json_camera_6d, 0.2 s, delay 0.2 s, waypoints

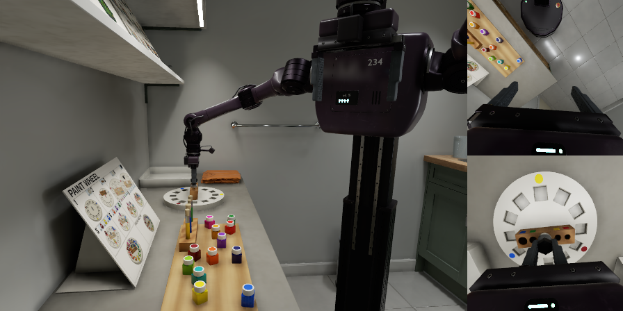R -190 117 1376, -1 98 18, 8 18 -98, 26. L 199 -104 483, -1 98 18, 78 12 -61, 110. Base. Camera 470, 1 -98 -18
{"right": {"position": [-0.190, 0.117, 1.376], "rotation": [0.997, -0.007, 0.082, 0.082, 0.184, -0.979], "gripper": 0.026}, "left": {"position": [0.199, -0.104, 0.483], "rotation": [0.626, -0.138, 0.768, 0.780, 0.119, -0.614], "gripper": 0.110}, "base": [0.000, 0.000, 0.000]}

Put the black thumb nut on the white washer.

{"right": {"position": [-0.190, 0.117, 1.376], "rotation": [0.693, 0.135, -0.708, -0.721, 0.113, -0.684], "gripper": 0.000}, "left": {"position": [0.199, -0.104, 0.483], "rotation": [0.625, -0.137, 0.768, 0.780, 0.120, -0.614], "gripper": 0.110}, "base": [0.000, 0.000, 0.000]}
